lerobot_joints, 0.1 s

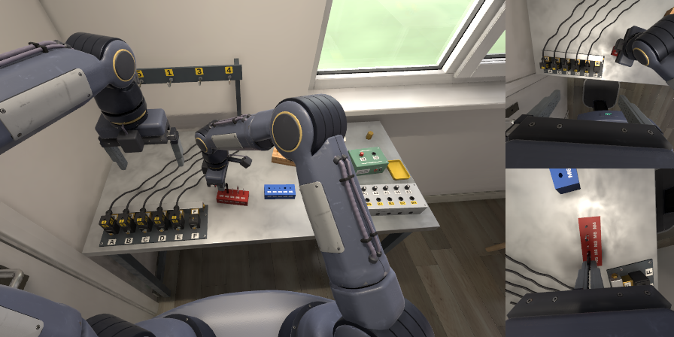R joints -29 65 0 74 -22 53 145, 510 60 65, 0 -1 -100, -98 19 0, 3. L joints -22 10 -4 97 -19 80 22, 403 182 332, 0 0 -100, 0 -100 0, 110. Torso joints 539. Camera 48 -5 746, 61 -5 -79, -8 -100 0
{"right_j1.pos": -29.0, "right_j2.pos": 64.6, "right_j3.pos": -0.4, "right_j4.pos": 74.3, "right_j5.pos": -22.0, "right_j6.pos": 53.2, "right_j7.pos": 145.1, "right_grip.pos": 3, "left_j1.pos": -21.6, "left_j2.pos": 10.1, "left_j3.pos": -4.2, "left_j4.pos": 96.6, "left_j5.pos": -18.7, "left_j6.pos": 80.0, "left_j7.pos": 21.7, "left_grip.pos": 100, "t1.pos": 539.1}

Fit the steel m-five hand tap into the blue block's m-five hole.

{"right_j1.pos": -29.5, "right_j2.pos": 62.7, "right_j3.pos": -0.2, "right_j4.pos": 74.4, "right_j5.pos": -21.6, "right_j6.pos": 55.0, "right_j7.pos": 144.8, "right_grip.pos": 0, "left_j1.pos": -21.6, "left_j2.pos": 10.1, "left_j3.pos": -4.2, "left_j4.pos": 96.6, "left_j5.pos": -18.7, "left_j6.pos": 80.0, "left_j7.pos": 21.7, "left_grip.pos": 100, "t1.pos": 539.1}
